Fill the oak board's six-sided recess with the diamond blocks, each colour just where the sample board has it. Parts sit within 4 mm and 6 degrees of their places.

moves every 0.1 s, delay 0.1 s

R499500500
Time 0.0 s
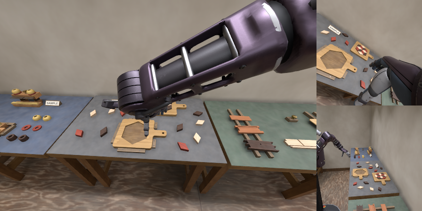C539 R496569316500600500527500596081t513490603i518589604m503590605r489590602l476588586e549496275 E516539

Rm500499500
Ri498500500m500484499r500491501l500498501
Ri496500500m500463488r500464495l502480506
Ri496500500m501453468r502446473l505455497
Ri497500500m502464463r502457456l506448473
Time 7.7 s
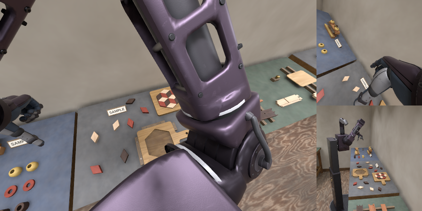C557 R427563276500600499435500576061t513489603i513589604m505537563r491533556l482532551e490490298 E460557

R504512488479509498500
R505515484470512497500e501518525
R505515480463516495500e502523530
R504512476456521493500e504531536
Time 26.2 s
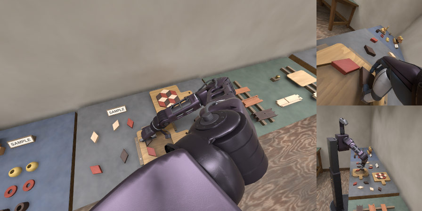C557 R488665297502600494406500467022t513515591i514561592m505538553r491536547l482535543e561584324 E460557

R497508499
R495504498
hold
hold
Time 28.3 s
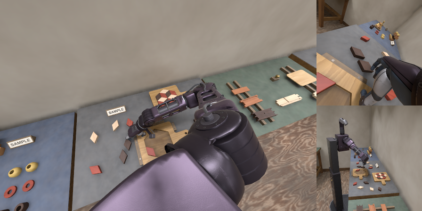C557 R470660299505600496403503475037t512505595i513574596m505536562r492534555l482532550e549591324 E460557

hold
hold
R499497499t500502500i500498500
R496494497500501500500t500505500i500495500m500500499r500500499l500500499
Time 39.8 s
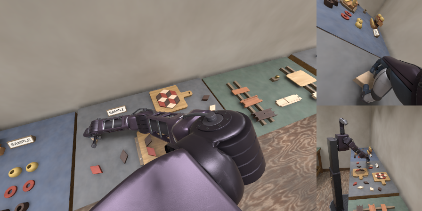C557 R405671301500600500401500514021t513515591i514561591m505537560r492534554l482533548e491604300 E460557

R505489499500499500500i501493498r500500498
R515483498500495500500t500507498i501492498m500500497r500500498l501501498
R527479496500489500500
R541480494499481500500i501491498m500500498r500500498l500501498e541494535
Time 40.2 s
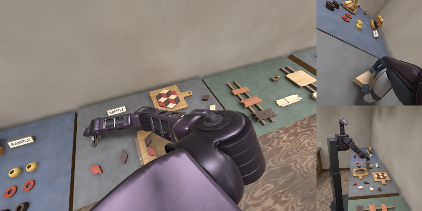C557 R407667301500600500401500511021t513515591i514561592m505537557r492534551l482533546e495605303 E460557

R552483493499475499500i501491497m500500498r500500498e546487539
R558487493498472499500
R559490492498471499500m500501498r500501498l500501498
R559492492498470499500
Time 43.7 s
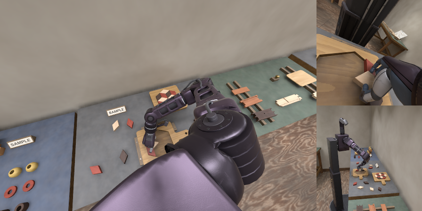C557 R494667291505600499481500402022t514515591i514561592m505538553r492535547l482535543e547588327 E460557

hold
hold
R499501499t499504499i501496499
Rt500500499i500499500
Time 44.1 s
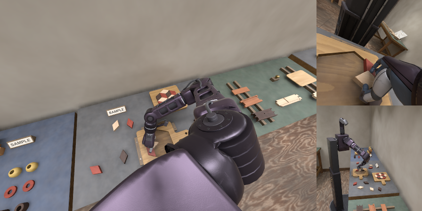C558 R493667291505600499481500402022t514515591i514561592m505538553r492535547l482535543e547588327 E460557

Rt500498500i500502500
R500499499t499496500i499505500
R500494499t499492502i498512502m500499502r500500501l500500501
R499489499t499493502i499511502m500499505r500499505l501497503
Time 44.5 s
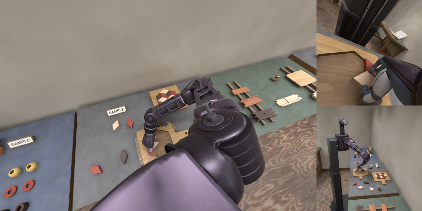C557 R494667291505600499481500402026t514512591i513564592m505538553r492535547l482535543e547588327 E460557

R493487497500501500500i499506501m500498506r500499504l500499504
R485488493500503500500i500501500m500499506l501498503e493497504
R473490488500506501500m500500504r500500502l500500504e484502503
R462491483500509501500m500501503
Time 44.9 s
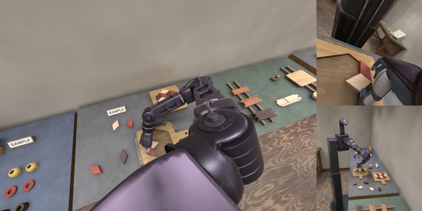C557 R489662289505600499478501402035t513507593i512572594m505536560r492534551l482533546e546587328 E460557

R455494480500511501500r500500502
R451496478500513501500l500500501
R449498477500514501500r500500502l500500501
R449498477500514501500
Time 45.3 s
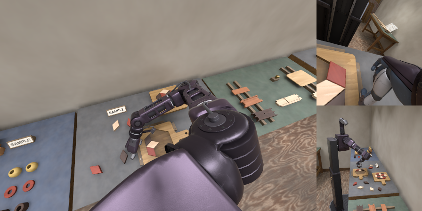C557 R471660281504600499463500407035t513507593i512572594m505537562r492534553l482533549e535591327 E460557

R450500477501514501500
R450501477501514501500r500500501
R450502477501514502500
R450502477501514502500
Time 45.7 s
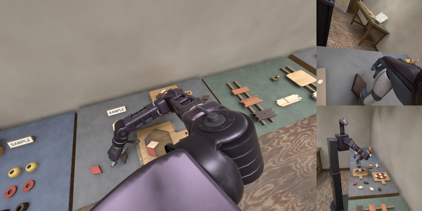C557 R451660272503600499445500416035t513507593i512572594m505537562r492534555l482533550e520598322 E460557

R450503477501514502500
R450505477501514501500
R455507480501513501500
R462508483501510501500
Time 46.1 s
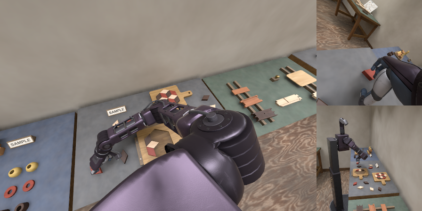C557 R431662263501600499430500429035t513507593i512572594m505537562r492534555l482533550e505604311 E460557

R473508488501508501500
R483508492501505501500
R492506496500503501500
hold
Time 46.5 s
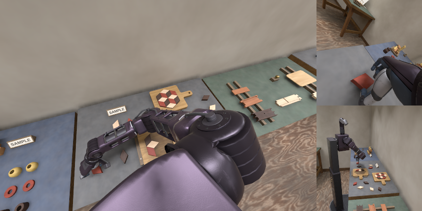C557 R421665258500600500423500436035t513507593i512572594m505537562r492534555l482533550e496606302 E460557

R500502500
hold
hold
hold
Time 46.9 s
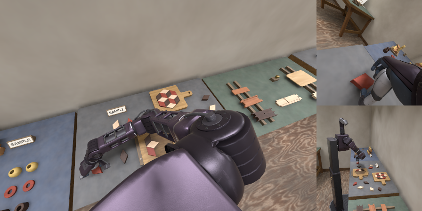C557 R421666258500600500423500436035t513507593i512572594m505537562r492534555l482533550e496607301 E460557

hold
hold
R501500499
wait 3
R499508500t500506498i501495498
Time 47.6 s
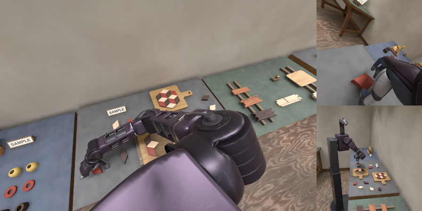C557 R421666258500600500423500436035t513507593i512572594m505537562r492534555l482533550e496607301 E460557

R498516500
R498515499t500505498i501495498
R499508499i500496500
Rt500505499i500495500
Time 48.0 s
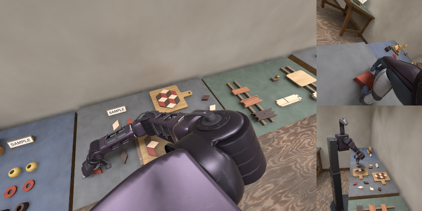C557 R420670258500600500423500436027t513512591i513567591m505537562r492534555l482533550e496608299 E460557

Ri500495500
R500500499i501495500
Rt501501500i501495500
Rt500499500i500498499
Rt500502499i500496498m500500498r500500498l501500499
Rm500500497l501500498
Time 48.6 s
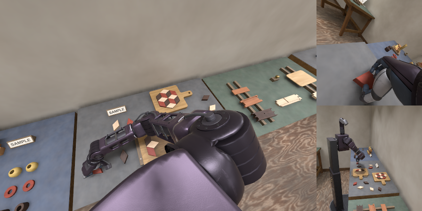C557 R420671258500600500423500436022t513515590i514561591m505537562r492534555l482533550e496608299 E460557

R500499500t500505499i500496499r500500498
R501495500i501494499m500500497r500500498l500500498e500496505
R504489502t500505499i501493498r500500498l500500498
R512483506500501500500t500506499i501492498m500500497r500500498
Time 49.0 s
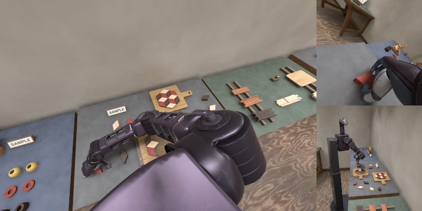C557 R421670259500600500423500436021t513516591i514562592m505537558r492534552l482533548e496608300 E460557

R523480512500503499500t500507498i501491497r500500498l500500498
R535480518500505499500
R543483523499506499500m500500498r499500498l500501498
R548487525499506499500
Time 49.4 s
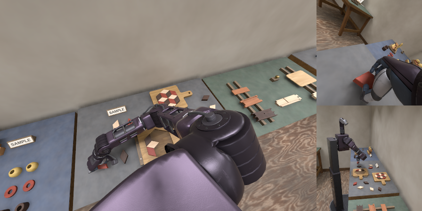C557 R431662264500600500420500440021t513516591i514561592m505537556r492534550l482533545e505606308 E460557

R549491526499506499500m500500498r500501498l500501498
R549493526499506499500
R549495526498506499500
R549497527499506499500m500501499r500501499l500501499
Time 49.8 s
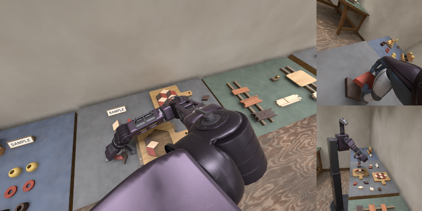C557 R451658275501600498415500447021t513516591i514561592m505537554r492535548l482534543e526604317 E460557

R549499527499506499500
R549500526499507499500
R549500526499507499500
R549502526499506499500
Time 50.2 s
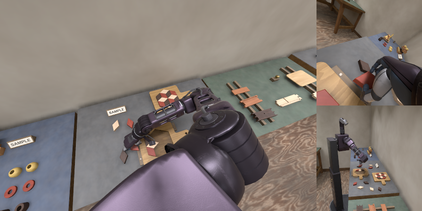C557 R471657287501600496410500456022t513516591i514561592m505538553r492536547l482535543e547596321 E460557

R548503526499506499500
R543505523499506499500
R537506521499505499500
R527507515499504499500
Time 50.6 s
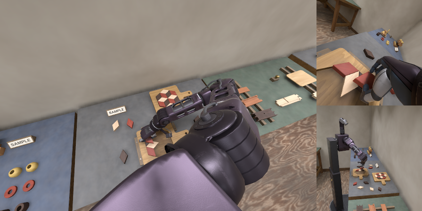C557 R490659297502600495407500463022t513516591i514561592m505538553r492536547l482535543e564584322 E460557

R517506509
R508505504
R502503501
hold
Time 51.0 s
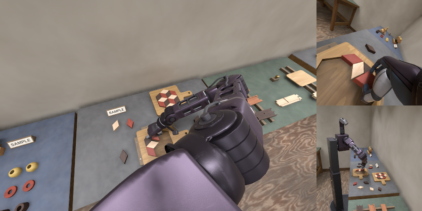C557 R496661301502600494406500466022t513516591i514561592m505538553r492536547l482535543e569579322 E460557

R499500499
R500500499500501500500
hold
hold
hold
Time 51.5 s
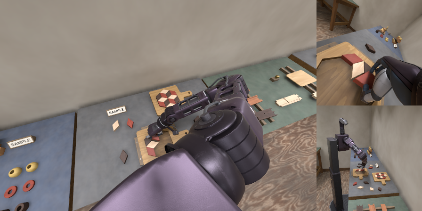C557 R497661301502600494406500467022t513516591i514561592m505538553r492536547l482535543e569579322 E460557

hold
hold
R498500499
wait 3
R499501498499500499500
R498503497498500499500
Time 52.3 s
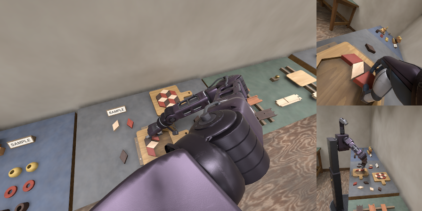C557 R496661301502600494406500467022t513516591i514561592m505538553r492536547l482535543e569579322 E460557

R498507498498500499500
R499511499
R499511499
R498509498
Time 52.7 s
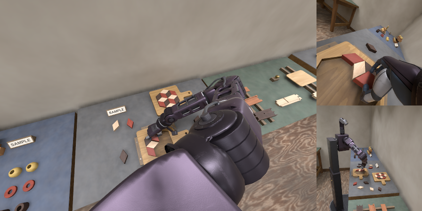C557 R496664300503600491406500467022t513516591i514561592m505538553r492536547l482535543e568581322 E460557

R496505497
R495503497
hold
hold
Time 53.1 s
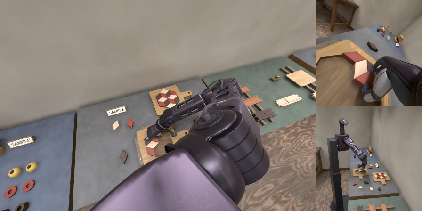C557 R495667300504600491406501467022t513515591i514561592m505538553r492536547l482535543e566583322 E460557

hold
R498501499t500504499i500496499
Rt500501500i500500501
Rt500498500i500502500
